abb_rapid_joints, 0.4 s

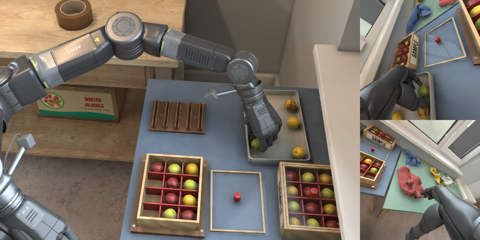R joints 127 29 -65 127 -95 115 -82, 429 -75 187, 0 0 -100, 100 -9 0, 96, tips 15 -12 123, 21 106 124, 4 106 125, -13 107 122, -28 104 102. L joints -53 131 62 52 127 -56 -51, 707 432 33, 5 16 -99, -75 66 7, 16, tips 15 -25 125, 15 -69 126, 6 -43 74, -10 -41 66, -21 -39 59. Torso joints 86. Camera 801 -382 1034, -24 61 -76, 93 36 0
T_ROB_R: MoveAbsJ [126.7,28.7,-65.3,126.9,-95.3,114.9,-82.4], vmax, fine, tool0;
T_ROB_R: g_MoveTo 96.0;
T_ROB_R: Set_thumb [14.9,-12.0,123.1];
T_ROB_R: Set_index [21.1,105.6,124.2];
T_ROB_R: Set_middle [4.0,106.3,125.3];
T_ROB_R: Set_ring [-12.5,106.7,121.6];
T_ROB_R: Set_little [-28.1,104.4,102.2];
T_ROB_L: MoveAbsJ [-53.2,131.0,62.0,52.3,126.7,-56.5,-51.3], vmax, fine, tool0;
T_ROB_L: g_MoveTo 16.1;
T_ROB_L: Set_thumb [15.0,-24.7,124.6];
T_ROB_L: Set_index [15.1,-68.6,126.0];
T_ROB_L: Set_middle [5.8,-43.1,73.7];
T_ROB_L: Set_ring [-10.1,-40.6,66.2];
T_ROB_L: Set_little [-21.1,-39.2,59.5];
Set_torso [85.7];

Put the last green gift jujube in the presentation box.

T_ROB_L: MoveAbsJ [-52.7,131.1,62.0,51.9,126.8,-57.1,-51.3], vmax, fine, tool0;
T_ROB_L: g_MoveTo 0.1;
T_ROB_L: Set_thumb [16.0,-32.8,122.6];
T_ROB_L: Set_index [16.0,-59.0,123.8];
T_ROB_L: Set_middle [6.3,-43.1,71.2];
T_ROB_L: Set_ring [-10.1,-40.6,63.2];
T_ROB_L: Set_little [-21.1,-39.2,57.5];
